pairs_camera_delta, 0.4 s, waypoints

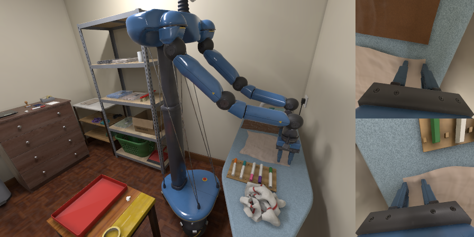R 554 217 827, 8 91 41, -87 -14 48, 35. L 681 121 1017, 9 91 40, 86 13 -49, 36. Base. Camera 1476, -8 -91 -41

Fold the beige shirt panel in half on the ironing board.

R: position x=+1 y=+4 z=+2 rotation rx=+0.0 ry=+0.1 rz=-0.1 | L: position x=+0 y=+3 z=+2 | base forward=+0 left=+0 turn_left=+0.0
